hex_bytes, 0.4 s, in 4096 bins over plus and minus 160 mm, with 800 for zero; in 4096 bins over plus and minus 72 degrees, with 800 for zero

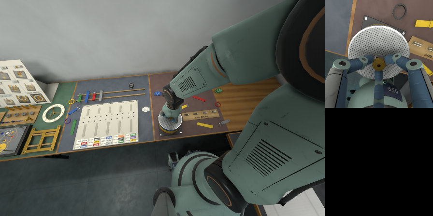R 48 575 238, 0 100 1, 100 0 -5, 27, tips 0 -21 146, 19 11 146, -19 11 146. Base. Head -6 63. Camera 1510, 0 89 46, 100 0 0

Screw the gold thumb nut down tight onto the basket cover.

80A8007FE8007F62B3CA28007E580D800800800800800800800800800800800
